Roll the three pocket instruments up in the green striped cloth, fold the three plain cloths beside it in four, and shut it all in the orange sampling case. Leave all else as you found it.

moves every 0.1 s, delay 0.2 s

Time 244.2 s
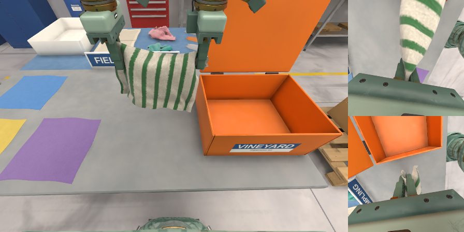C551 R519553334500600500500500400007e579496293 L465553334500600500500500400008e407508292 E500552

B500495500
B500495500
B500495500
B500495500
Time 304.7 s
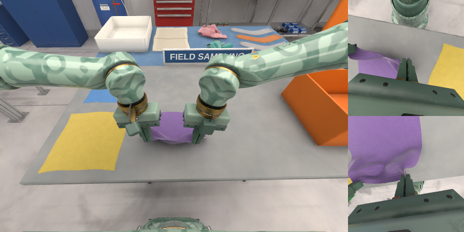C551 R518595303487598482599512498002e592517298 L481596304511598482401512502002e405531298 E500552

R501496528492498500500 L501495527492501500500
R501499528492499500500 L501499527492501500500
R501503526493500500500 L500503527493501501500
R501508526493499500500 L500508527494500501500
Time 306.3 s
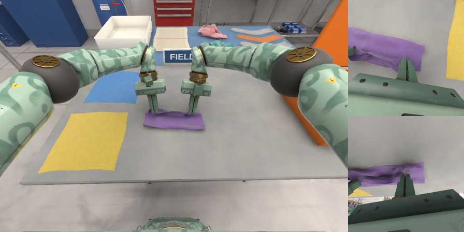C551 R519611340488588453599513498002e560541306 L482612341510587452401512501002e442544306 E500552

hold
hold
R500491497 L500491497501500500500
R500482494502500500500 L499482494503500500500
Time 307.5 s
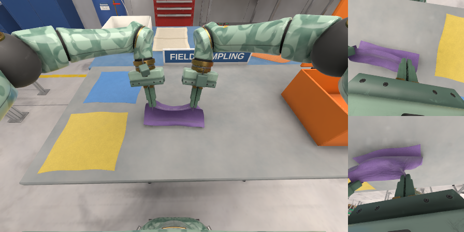C551 R519593335488592462599513499002e574524304 L482593335510592461401512502002e426531305 E500552

R500470483504500500500 L500470482504500500500
R500469481505501500500 L500469480505500500500
R499469480505501500500 L500469480505499500500
R499471480505501500500 L500471481505499500500
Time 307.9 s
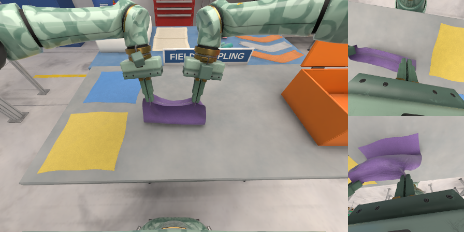C551 R519579327488594469599513499002e583511299 L481579328511594469401512502002e417521301 E500552

R500475482504500500500 L499474482504500500500
R500477484503500500500 L500477483503500500500
R500479484503500499500 L500479484503499500500
R499480485503501499500 L500480485503499500500
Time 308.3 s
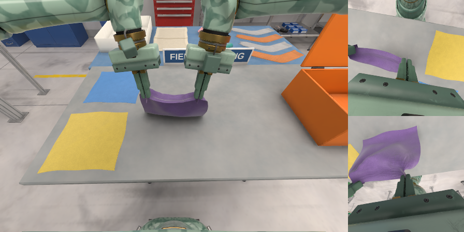C551 R519567320487596476599513498002e588504294 L481567320511596476401512502002e412514297 E500552

R499481486503501500500 L500482486503500500500
R500483487502500500500 L500484487502500500500
R500486488502500500500 L500486488502500500500
R500488490502500500500 L500488490
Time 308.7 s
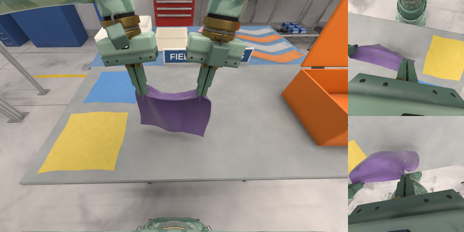C551 R519559314488597481599512498002e590499291 L481559314511597481401512502002e409510295 E500552

R500493494 L500493494501500500500
hold
L500499500
hold
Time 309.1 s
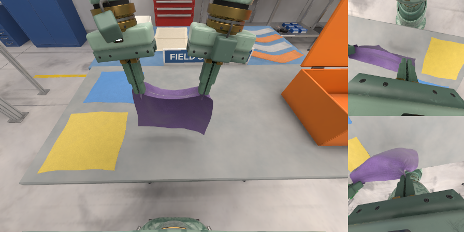C551 R519555310488598483599512498002e591497289 L481556311511598483401512502002e408509294 E500552

hold
hold
R500499499
hold
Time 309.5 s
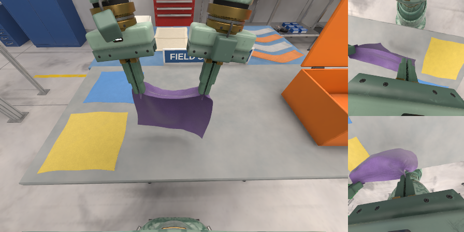C551 R519555310488598483599512498002e591497289 L481555311511598482401512502002e408508293 E500552

hold
hold
R500500499
hold
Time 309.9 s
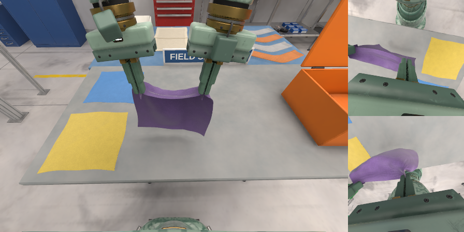C551 R519555310488598483599512498002e591497289 L481555311511598482401512502002e408508293 E500552

hold
hold
hold
hold
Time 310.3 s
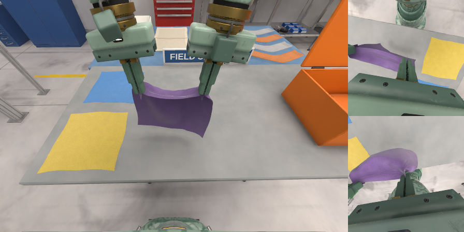C551 R519555310488598483599512498002e591497289 L481555311511598482401512502002e408508293 E500552

hold
hold
hold
hold
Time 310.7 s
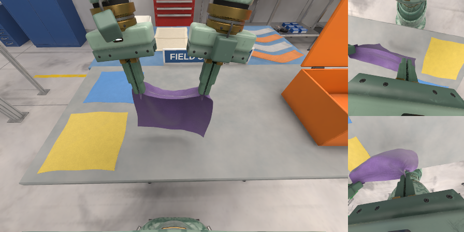C551 R519555310488598483599512498002e591497289 L481555311511598482401512502002e408508293 E500552

hold
hold
hold
R500504500 L500505500
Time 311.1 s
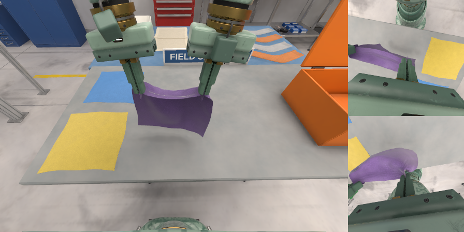C551 R519555310488598483599512498002e591497289 L481555311511598482401512502002e408508293 E500552

R500510501 L500510501
R500514502 L500514502
R500515503 L500515503
R500516504 L500516504
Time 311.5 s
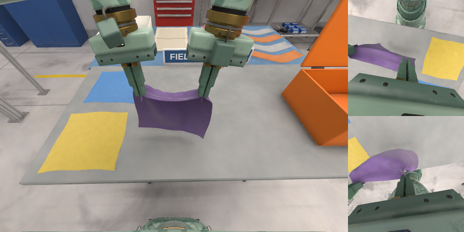C551 R519559311488598483599512498002e591499290 L481559312511598482401512502002e408510294 E500552

R500515506 L500515507
R500514512 L500514512
R501513517 L500513517
R501514521 L500514521
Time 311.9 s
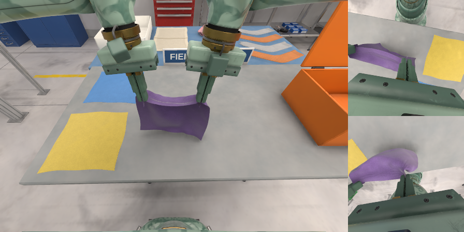C551 R519565314488598482599512498002e590502292 L481566315511598482401512502002e409514296 E500552

R501514523 L501514523
R500515523501500500500 L501514522
R500515522502500500500 L500515522502500500500
R501516521503501500500 L500516521503500499500
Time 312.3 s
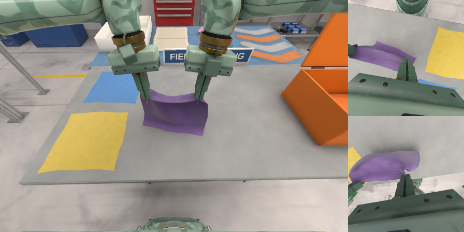C551 R519572323488598482599512499002e587506296 L482572324511598482401512502002e412517298 E500552

R501516521504501500500 L500516521503499499500
R500516521504500500500e492506505 L500516521504499500500
R500516521504500500500 L501516521504499500500
R501517520504501500500 L500516521504500500500
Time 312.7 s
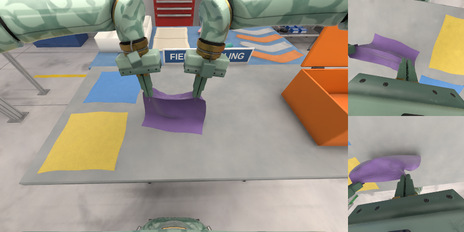C551 R519579333488598487599512499002e584511298 L482579334512598486401512502002e415521300 E500552

R501517519503501500500 L500517520504500500500
R500516519503500500500 L500516519504499500500
R500516519504500500500 L500516519503499500500
R501515518504501500500 L500515518503500500500
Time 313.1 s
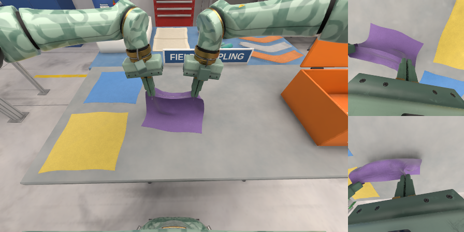C551 R519586341488599490599512498002e581514301 L482586342512599490401512502002e418524302 E500552

R501514516503501500500 L501514517503500500500
R500512515503500500500 L501512515503499500500
R500510512 L500510512503499500500
R500506507 L499506507
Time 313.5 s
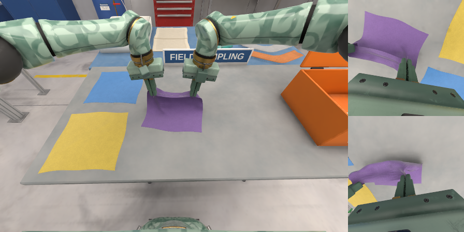C551 R519593349487599495599513498002e577520303 L482593350512599494401512502002e422529304 E500552

R500502502501501500500 L500502502
hold
hold
hold
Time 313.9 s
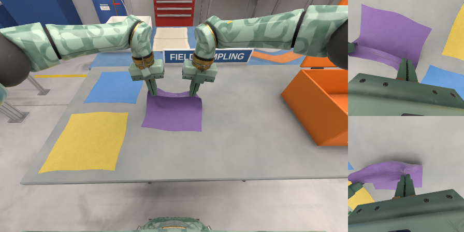C551 R519595351487599497599512498002e576522304 L482595352512599496401512502002e423531304 E500552

hold
hold
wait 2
R499503494 L500502495
R499506488 L499506489501500500500
